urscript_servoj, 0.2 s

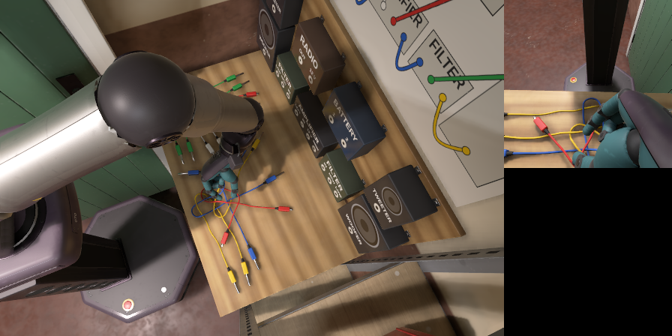R joints 6 65 17 89 147 -66 61, 441 -50 88, 8 -58 -81, -92 26 -28, 12, tips 15 28 124, 15 66 125, 6 44 74, -10 40 66, -21 39 60. Torso joints 840. Base. Camera 404 -234 892, 15 27 -95, 92 -38 4
servoj([0.1086, 1.1352, 0.2948, 1.5549, 2.5620, -1.1463, 1.0635])
rq_move(223)
set_thumb([0.015, 0.028, 0.124])
set_index([0.015, 0.066, 0.125])
set_middle([0.006, 0.044, 0.074])
set_ring([-0.010, 0.040, 0.066])
set_little([-0.021, 0.039, 0.060])
set_torso([0.840])
set_base([0.000, 0.000, 0.0000])

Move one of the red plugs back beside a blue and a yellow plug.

servoj([0.2256, 1.2468, 0.3548, 1.3692, 2.6121, -1.3542, 1.0607])
set_thumb([0.015, 0.027, 0.124])
set_index([0.015, 0.067, 0.125])
set_middle([0.006, 0.043, 0.074])
set_little([-0.020, 0.039, 0.060])
set_base([0.000, 0.000, 0.0001])
